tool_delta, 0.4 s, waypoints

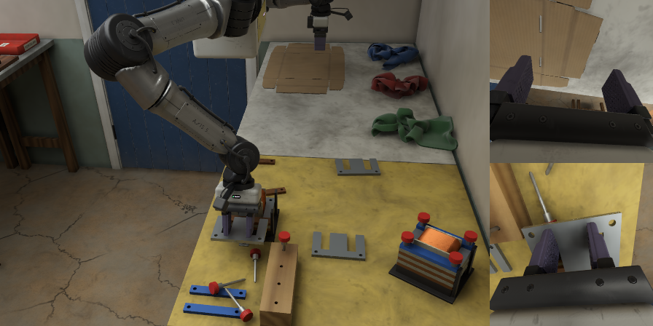R -45 718 851, -5 96 -28, -99 0 17, 39. L 252 614 1776, 0 100 0, -13 0 -99, 94. Base. Camera 793, -2 54 84, 100 4 0

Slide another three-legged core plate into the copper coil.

R484496497500500500490 L500500500 B500500500
